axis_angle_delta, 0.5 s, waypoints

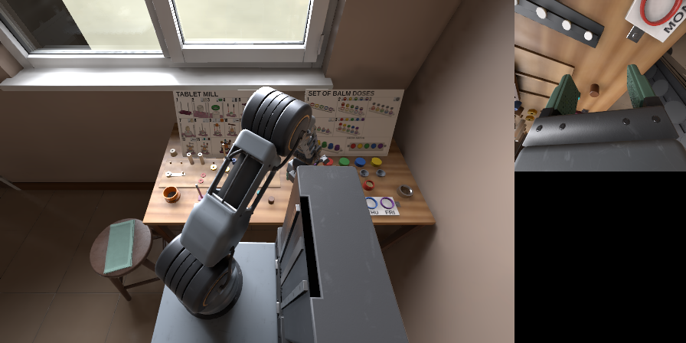R -207 -370 828, 1 0 -100, -60 80 0, 72. Base. Head -89 54. Camera -59 94 1546, 1 -58 -81, -100 -2 0

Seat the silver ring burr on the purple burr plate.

position: -3.5 -0.6 -2.5; rotation: -0.30 0.93 0.22 0.4
base: 0.0 0.0 0.0
